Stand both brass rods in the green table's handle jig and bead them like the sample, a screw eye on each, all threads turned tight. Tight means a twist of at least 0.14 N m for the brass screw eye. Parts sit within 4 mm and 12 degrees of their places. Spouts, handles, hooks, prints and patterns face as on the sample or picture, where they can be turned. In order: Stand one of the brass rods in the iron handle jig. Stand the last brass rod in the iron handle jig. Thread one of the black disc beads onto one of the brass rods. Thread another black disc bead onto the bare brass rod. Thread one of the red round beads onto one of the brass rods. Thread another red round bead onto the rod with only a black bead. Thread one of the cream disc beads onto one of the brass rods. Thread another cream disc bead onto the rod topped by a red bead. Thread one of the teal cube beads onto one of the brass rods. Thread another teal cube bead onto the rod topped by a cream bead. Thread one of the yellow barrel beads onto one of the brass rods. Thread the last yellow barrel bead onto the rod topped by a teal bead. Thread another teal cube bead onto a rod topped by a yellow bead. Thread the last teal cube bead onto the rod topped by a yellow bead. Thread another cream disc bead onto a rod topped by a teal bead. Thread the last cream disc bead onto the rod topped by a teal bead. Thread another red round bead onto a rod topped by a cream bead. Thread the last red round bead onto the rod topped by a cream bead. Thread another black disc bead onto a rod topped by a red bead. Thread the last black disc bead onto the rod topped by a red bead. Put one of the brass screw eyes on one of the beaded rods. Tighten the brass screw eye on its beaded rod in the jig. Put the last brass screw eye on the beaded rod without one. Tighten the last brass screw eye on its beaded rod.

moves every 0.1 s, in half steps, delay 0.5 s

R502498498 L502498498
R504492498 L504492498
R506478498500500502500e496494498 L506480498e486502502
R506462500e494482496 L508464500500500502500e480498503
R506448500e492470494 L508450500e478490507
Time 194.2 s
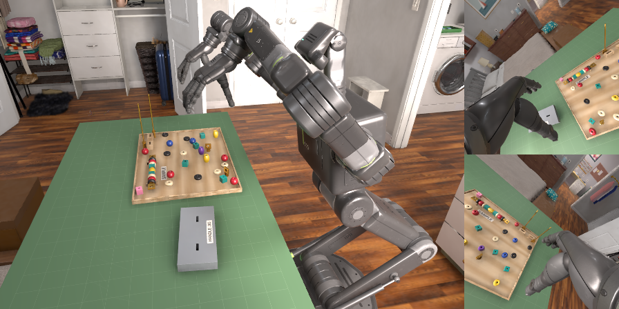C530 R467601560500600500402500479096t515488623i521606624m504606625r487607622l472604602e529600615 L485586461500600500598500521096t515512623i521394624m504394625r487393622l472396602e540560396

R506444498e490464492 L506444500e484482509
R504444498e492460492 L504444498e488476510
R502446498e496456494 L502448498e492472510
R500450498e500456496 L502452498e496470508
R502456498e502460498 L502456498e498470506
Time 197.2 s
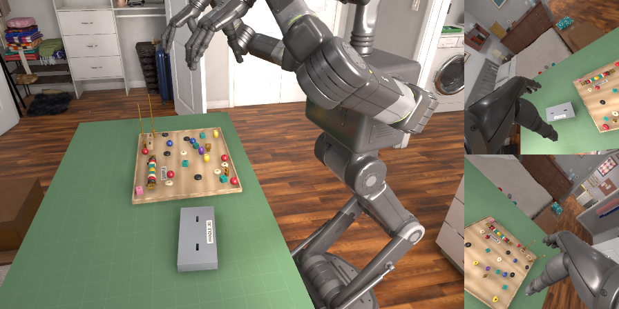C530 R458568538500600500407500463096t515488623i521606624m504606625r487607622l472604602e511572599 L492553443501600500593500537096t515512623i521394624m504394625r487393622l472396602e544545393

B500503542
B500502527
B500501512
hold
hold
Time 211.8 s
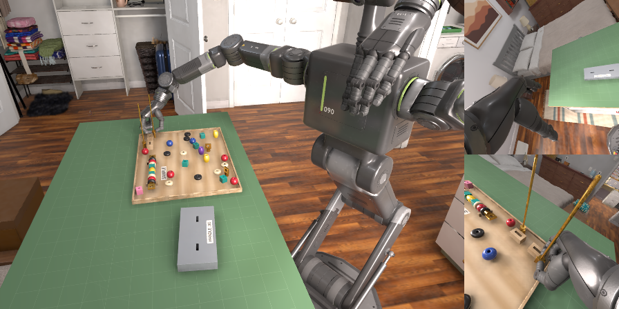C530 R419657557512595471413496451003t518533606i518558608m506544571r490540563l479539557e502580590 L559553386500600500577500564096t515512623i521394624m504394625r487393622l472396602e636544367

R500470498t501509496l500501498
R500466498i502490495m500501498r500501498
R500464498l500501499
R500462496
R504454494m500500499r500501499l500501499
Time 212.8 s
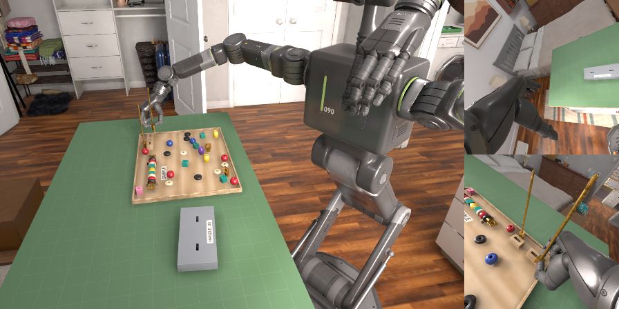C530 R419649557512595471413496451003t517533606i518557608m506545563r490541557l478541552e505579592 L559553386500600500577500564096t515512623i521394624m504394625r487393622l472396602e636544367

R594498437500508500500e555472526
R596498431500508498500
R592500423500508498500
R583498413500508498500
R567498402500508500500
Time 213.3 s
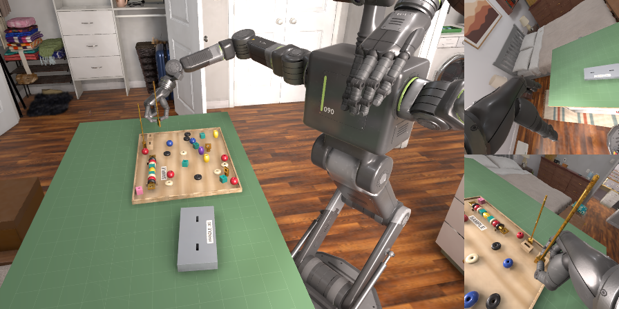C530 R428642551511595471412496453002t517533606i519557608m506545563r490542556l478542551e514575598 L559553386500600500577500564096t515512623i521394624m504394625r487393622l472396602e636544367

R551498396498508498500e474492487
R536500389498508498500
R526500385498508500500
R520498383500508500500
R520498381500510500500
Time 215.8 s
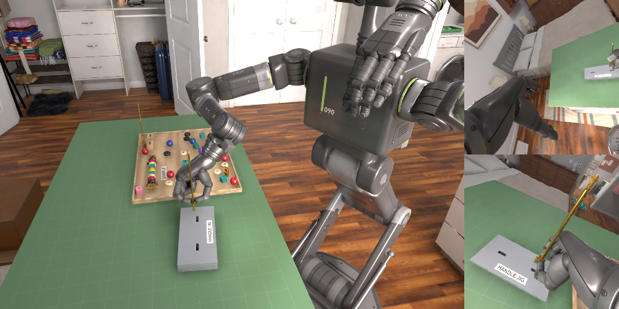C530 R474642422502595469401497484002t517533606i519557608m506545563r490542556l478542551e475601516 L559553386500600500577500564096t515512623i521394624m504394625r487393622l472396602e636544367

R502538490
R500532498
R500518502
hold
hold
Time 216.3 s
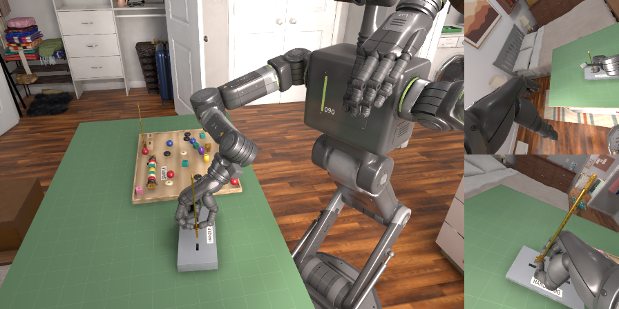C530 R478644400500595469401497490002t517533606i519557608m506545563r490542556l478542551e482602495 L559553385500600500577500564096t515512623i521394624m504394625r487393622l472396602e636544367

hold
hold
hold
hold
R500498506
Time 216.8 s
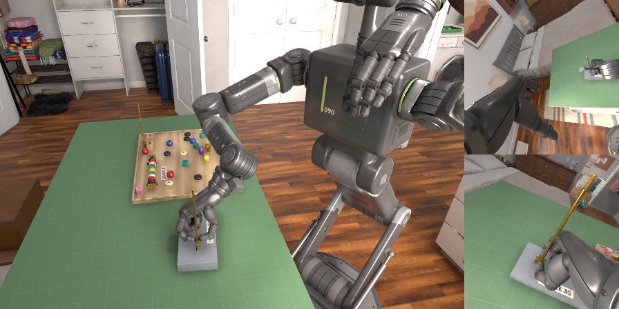C530 R479651399500595469401497490002t517533606i519557608m506545563r490542556l478542551e483605493 L559553386500600500577500564096t515512623i521394624m504394625r487393622l472396602e636544367

R498498508
R498498508500502500500
hold
hold
R500498504500502500500
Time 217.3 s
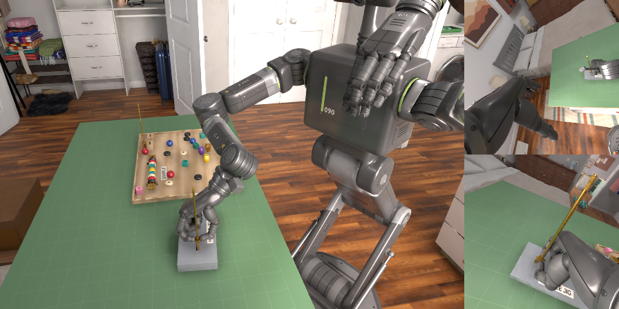C530 R479651399500595469401497490002t517533606i519557608m506545563r490542556l478542551e483605493 L559553386500600500577500564096t515512623i521394624m504394625r487393622l472396602e636544367

R498500504500506500500
R498502504
R500504504
R500504502
R500504502
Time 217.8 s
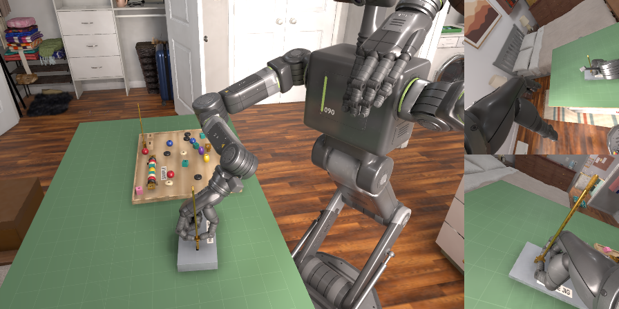C530 R478651400500595469401497491002t517533606i519557608m506545563r490542556l478542551e483605494 L559553386500600500577500564096t515512623i521394624m504394625r487393622l472396602e636544367

R500502502
R502502502
R500502502
hold
hold
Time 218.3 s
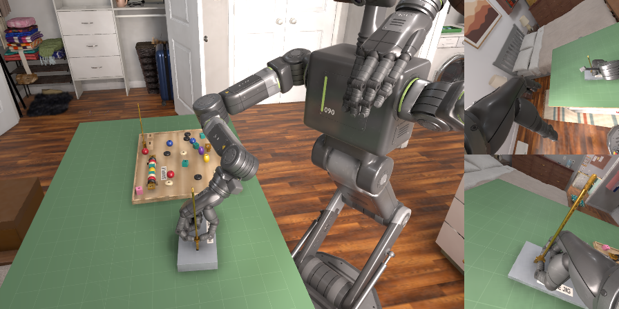C530 R478652400499595469400497493002t517533606i519557608m506545563r490542556l478542551e483606494 L559553386500600500577500564096t515512623i521394624m504394625r487393622l472396602e636544367

hold
R500502502
R500506502
R500512504
R500510504
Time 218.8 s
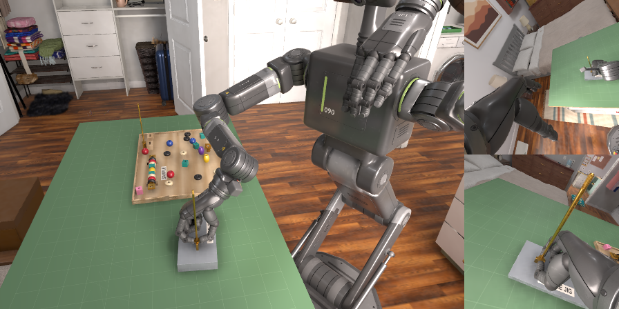C530 R478653400499595469400497493002t517533606i519557608m506545563r490542556l478542551e484607494 L559553386500600500577500564096t515512623i521394624m504394625r487393622l472396602e636544367

R500508504
hold
hold
hold
R500498502t501507497i502492496
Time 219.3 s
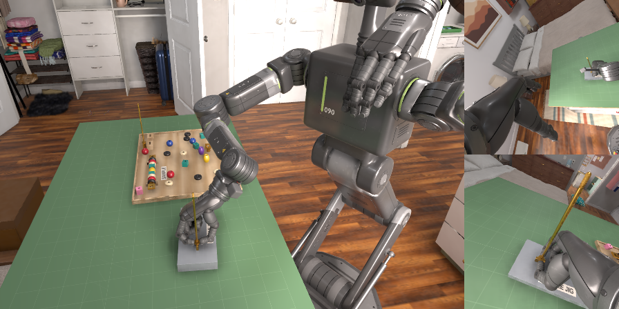C530 R478655400499595469400497493002t517533606i519557608m506545563r490542556l478542551e484607494 L559553386500600500577500564096t515512623i521394624m504394625r487393622l472396602e636544367

R500500502t500502499i500497499
R500502502t500499500i499500500
R502504502t500498500i499501500
R500502504t500498500i500501499
R500498510t500498499i500502499
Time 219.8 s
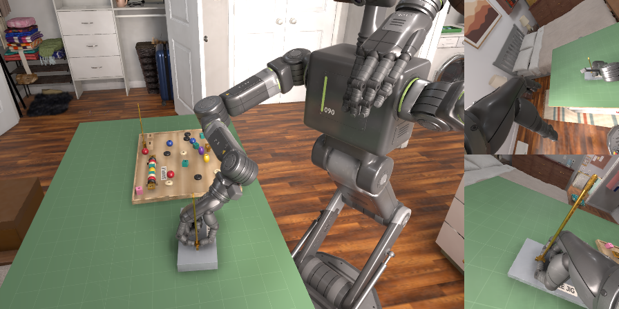C530 R478655400499595469400497493003t517533606i519557608m506545563r490542556l478542551e484608494 L559553386500600500577500564096t515512623i521394624m504394625r487393622l472396602e636544367

R499484530t500494501i500507499m500500502r500499502l500499501e485488524
R498472554t500493501i499509500m500499506r500497503
R491472584t500496500i499507500m500498507r500499506l501498505
R485484606500502500500m500499507r500499504l501499503
R482492617m500500505r500499503l501499506e471492607
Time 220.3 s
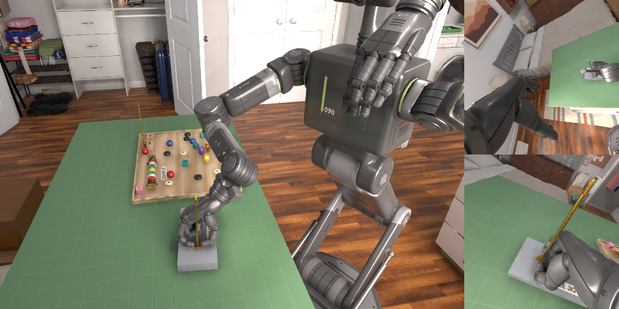C530 R478656400499595469400497493006t517531607i518560608m506545563r490542556l478542551e484609494 L559553386500600500577500564096t515512623i521394624m504394625r487393622l472396602e636544367

R482492619m500501504r500500502e476486613
R482492619r500500502l500499504e484482614
R482492617500502498500r500500502e492482616
R482494619r500500502l500500501e500480620
R482492617e508474620
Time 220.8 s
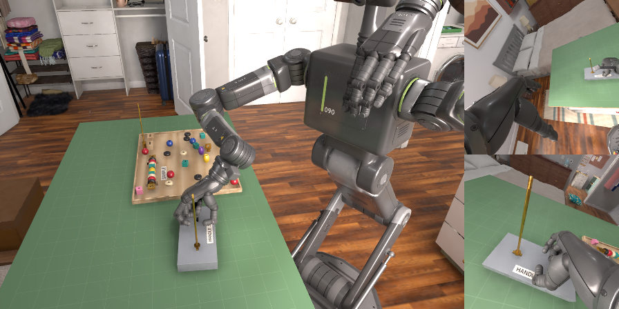C530 R477652417498595469400496494016t517525607i517569608m506543571r490540562l479540555e479607507 L559553386500600500577500564096t515512623i521394624m504394625r487393622l472396602e636544367

R482492617e518470623
R482494617502502500500r500501501e524462623
R482494617
R482492617
R482492617
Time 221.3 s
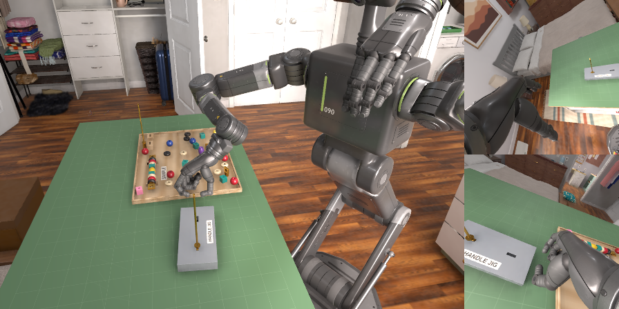C530 R473650446498595469400497495016t517525607i517569608m506544574r491540565l479539560e476603535 L559553386500600500577500564096t515512623i521394624m504394625r487393622l472396602e636544367

R480492619500502500500
R480492617
R482492617
R482494615
R482494617500502500500
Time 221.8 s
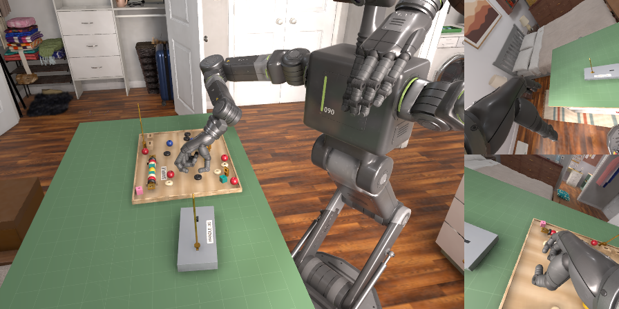C530 R469649474498595469400496496016t517525607i517569608m506544574r491540566l479539560e483594565 L559553386500600500577500564096t515512623i521394624m504394625r487393622l472396602e636544367

R480494617
R480492617e596436549
R480492615e591442537
R480492615500502500500e581444525
R472494613e564444512
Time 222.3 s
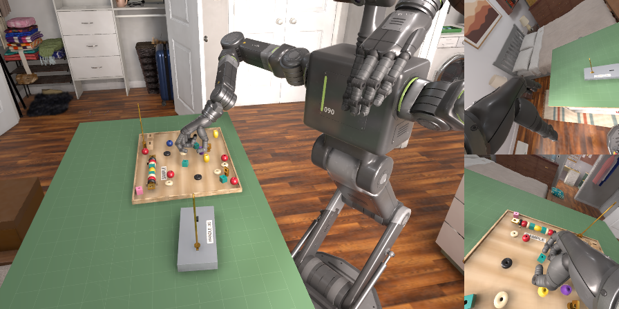C530 R465647502497595469400496497016t517525607i517569608m506544574r491541566l479539560e502578590 L559553386500600500577500564096t515512623i521394624m504394625r487393622l472396602e636544367

R461494607500502498500
R433492582
R408492551500502500500
R389496517502502500500
R382498494
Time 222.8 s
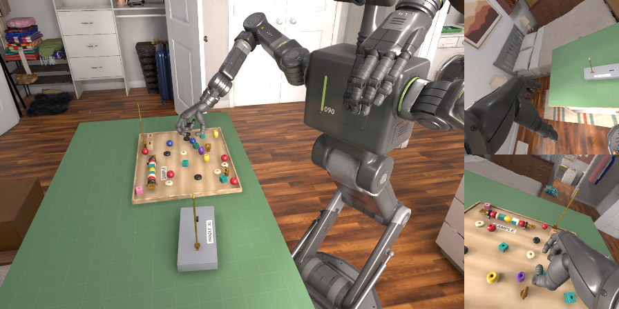C530 R461646531497595469400496498016t517525607i517569608m506544574r491541566l479539560e525562600 L559553386500600500577500564096t515512623i521394624m504394625r487393622l472396602e636544367

R383498480500502500500
R385500476e421526457
R393510475
R407524471502502500500
R439540472
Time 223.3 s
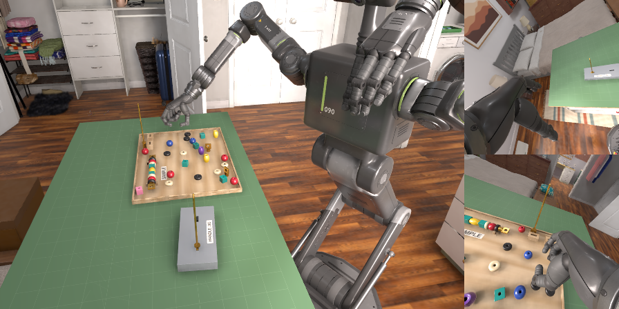C530 R442645546497595469400497499016t517525607i517569608m506544574r491541566l479539560e521552596 L559553386500600500577500564096t515512623i521394624m504394625r487393622l472396602e636544367

R473550475
R495538484
R500516490
R500500496500500502500
hold
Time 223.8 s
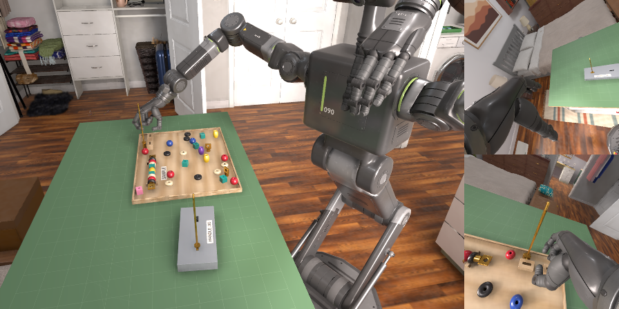C530 R417648540497595469400497500016t517525607i517569608m506544574r491541566l479539560e503561587 L559553386500600500577500564096t515512623i521394624m504394625r487393622l472396602e636544367

hold
hold
hold
hold
R500498494
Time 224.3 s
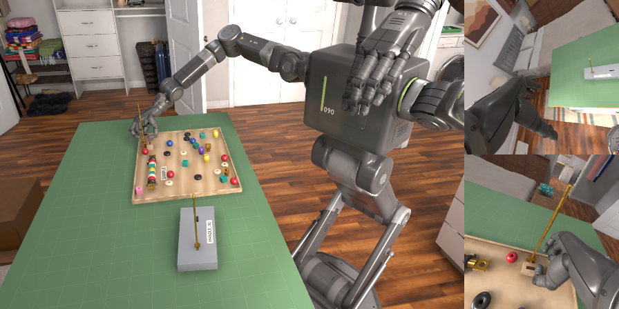C530 R415654538497595469400497501016t517525607i517569608m506544574r491541566l479539560e500571587 L559553386500600500577500564096t515512623i521394624m504394625r487393622l472396602e636544367

hold
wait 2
R504506486500514498500
R507510474500526498500
R503510470500524500500
R499508478
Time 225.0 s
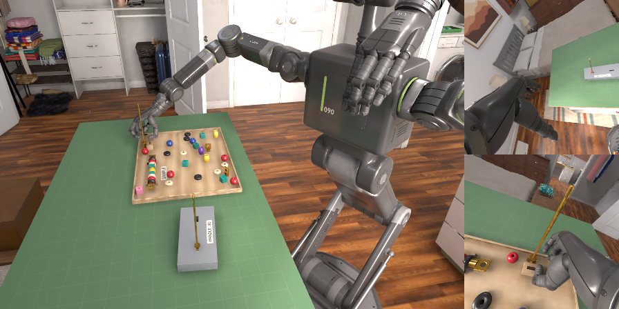C530 R415654537496595469400496500016t517525607i517569608m506544574r491541566l479539560e500571587 L559553386500600500577500564096t515512623i521394624m504394625r487393622l472396602e636544367

R498508488
R500506496
hold
hold
R500500498
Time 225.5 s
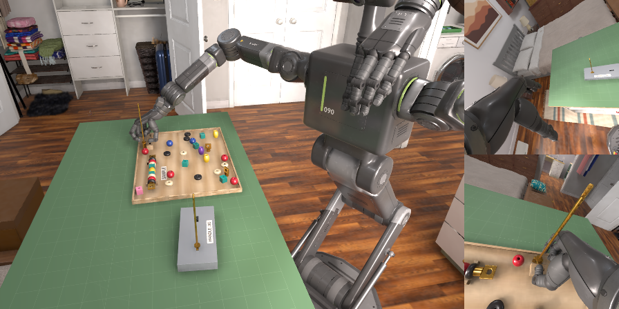C530 R415655533493595470401497513016t517525607i517569608m506544574r491541566l479539560e499575587 L559553386500600500577500564096t515512623i521394624m504394625r487393622l472396602e636544367

hold
Rt499500500
Rt500505500i501495500
hold
Ri500495500
Ri500495500
Rt500501500i501495500
Rt500502500i501495500
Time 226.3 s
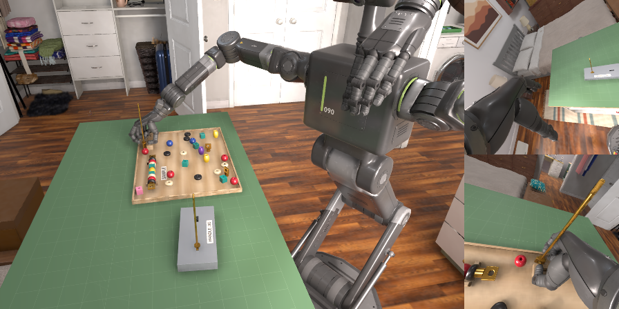C530 R415657533493595470401497513016t517525606i517569608m506544574r491541566l479539560e499577586 L559553386500600500577500564096t515512623i521394624m504394625r487393622l472396602e636544367

Rt500503500i501495500
Rt500504500i500495500
Rt500501499i500498498
Rt500503498i500497497m500500497r499500497l500500497
Rt500502498l501500497
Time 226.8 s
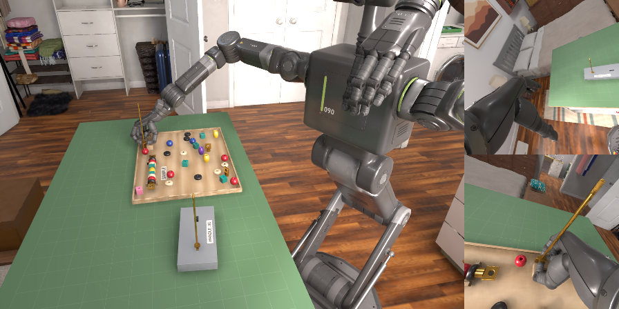C530 R415657533493595470401497513007t518530606i518561608m506544574r491541566l479539560e499577586 L559553386500600500577500564096t515512623i521394624m504394625r487393622l472396602e636544367

Rt500502499i500497499m500500497r500500497
Rm500500497r500500497l500501498
Rm500500497
Ri501496498r500501498l500501498
R500498498
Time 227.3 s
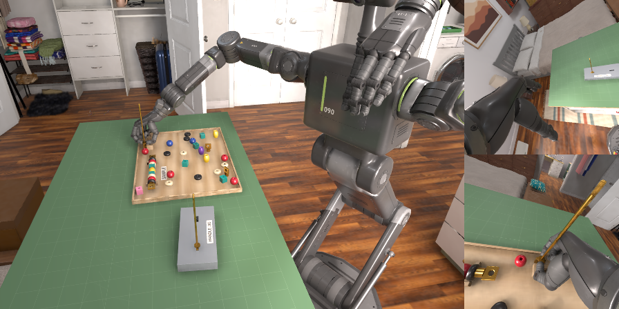C530 R415657533493595470401497513004t518532606i518558608m506544573r490541565l479539559e499577586 L559553386500600500577500564096t515512623i521394624m504394625r487393622l472396602e636544367

R500490498t500503499i501495498m500500498r500501498
R500480498m500500497r500501498l500500498
R500470498i501494497r500501498l500501498
R500466498t500503498m500501498r500501498l500501498
R500462498
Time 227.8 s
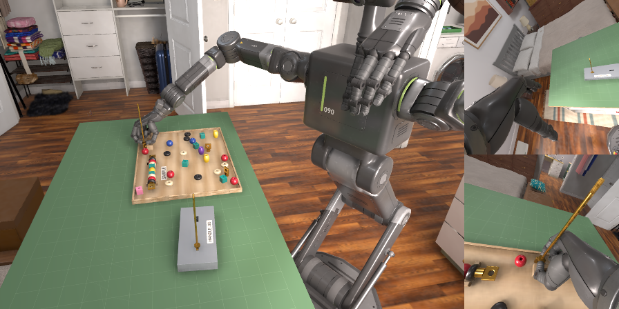C530 R415657533493595470401497513003t518533606i518558608m506544568r490541561l478540555e499577586 L559553386500600500577500564096t515512623i521394624m504394625r487393622l472396602e636544367

R500460496
R504454492
R509450482500498500500
R521460461
R536478437500496500500
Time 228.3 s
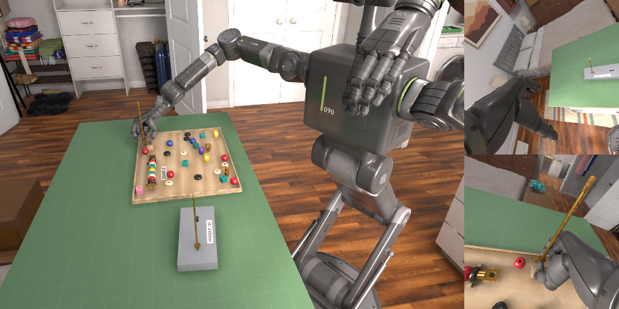C530 R415652533493595470401497513003t518533607i518558608m507544565r490542558l478541553e500574587 L559553386500600500577500564096t515512623i521394624m504394625r487393622l472396602e636544367

R549496418500494500500
R553498404500494500500t500504498m500500499r500500499l500500499
R557500398500494500500t500503498
R561498394500494500500
R561498394500494500500t500504498
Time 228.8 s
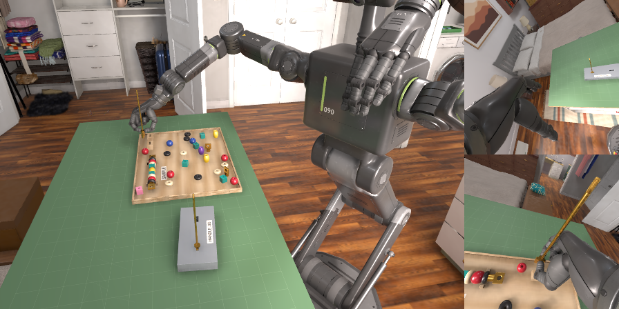C530 R417642529493595470401497512003t518533606i518558608m506545565r490543557l478542552e501568587 L559553386500600500577500564096t515512623i521394624m504394625r487393622l472396602e636544367

R561498392500492500500t500505497i501493496m500500499
R561500392500492500500t500506497i501492496r499501499
R561500392500492500500t501507496i502491495
R561500392500494500500t501508496e470592421
R561500394500494500500i502490495e473580413
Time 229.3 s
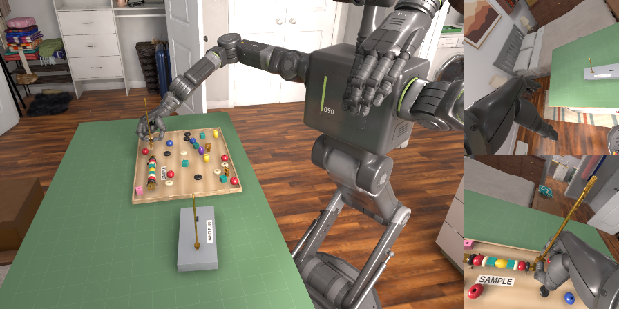C530 R429642507494595470400497508003t518533606i518558608m507545564r490542557l478542551e498580586 L559553386500600500577500564096t515512623i521394624m504394625r487393622l472396602e636544367

R561500392500494500500e475572403
R561500394500494500500
R561500392500492500500t500505497i501493496
R561500394500492500500t500502499i501495498
R561498396500494500500
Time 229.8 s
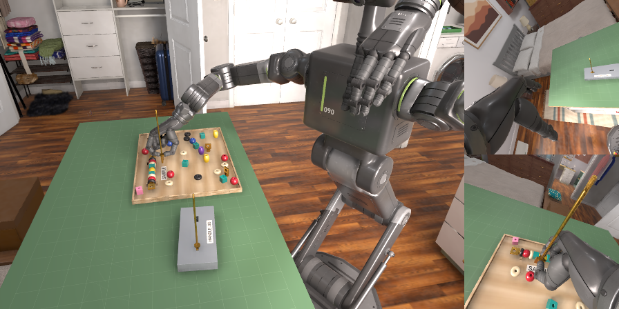C530 R444642482496595469400496502003t518534606i519558608m507545563r490543556l478542551e491605572 L559553386500600500577500564096t515512623i521394624m504394625r487393622l472396602e636544367

R561498396498494500500i501495497e496532388
R557498400498494500500t500503498m500500501e499522392
R553500408500494500500e505516402
R549504420500496498500e511512414
R540512433500496498500
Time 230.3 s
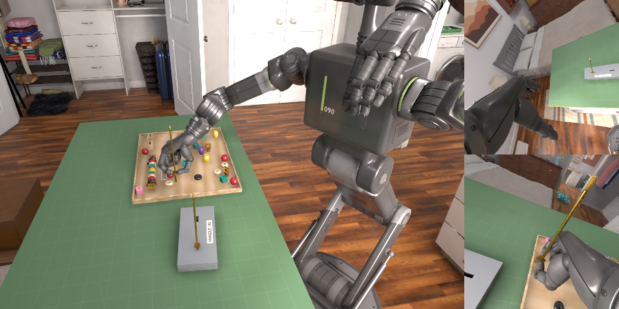C530 R459642456497595469400496496003t518533606i518558608m507545563r489543556l478542551e486620547 L559553386500600500577500564096t515512623i521394624m504394625r487393622l472396602e636544367

R527526455
R515538474
R506540492
R500530500
R500516502
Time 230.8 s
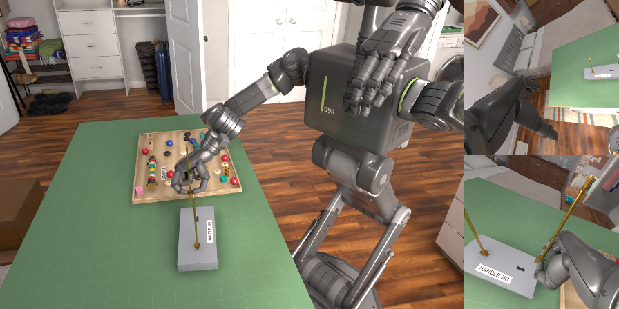C530 R472642432499595469400497492003t518533606i518558608m507545564r489543556l478542551e487626522 L559553386500600500577500564096t515512623i521394624m504394625r487393622l472396602e636544367

hold
hold
hold
hold
R498498504
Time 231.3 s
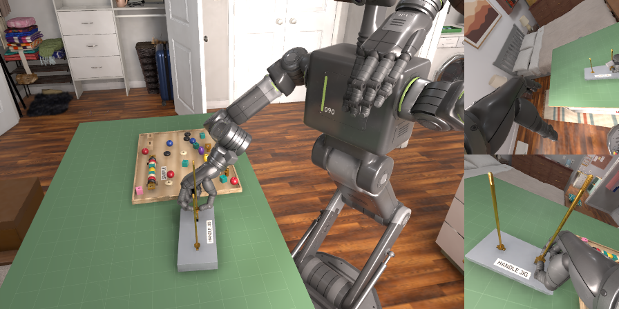C530 R476650425500595469400497491003t518533606i518558608m507545564r489543556l478542551e490629517 L559553386500600500577500564096t515512623i521394624m504394625r487393622l472396602e636544367

R498498506
R498498506
hold
hold
hold
R498500502500504500500
